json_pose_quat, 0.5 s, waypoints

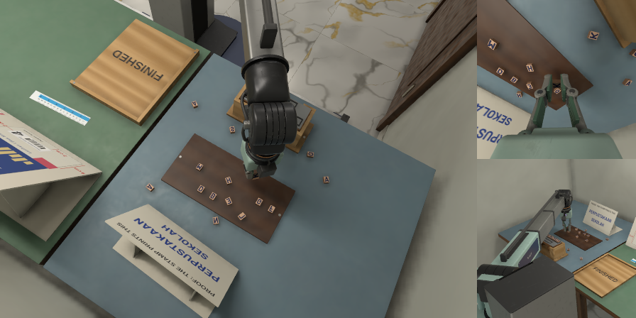R 555 -724 68, 0 0 -100, 71 71 0, 15. Camera 603 -979 743, -13 36 -92, 86 50 7
{"arm": {"position": [0.555, -0.724, 0.068], "rotation": [0.000, 0.382, 0.924, -0.001], "gripper": 0.015}}

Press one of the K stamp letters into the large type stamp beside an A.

{"arm": {"position": [0.555, -0.672, 0.096], "rotation": [0.001, 0.700, 0.714, 0.002], "gripper": 0.000}}
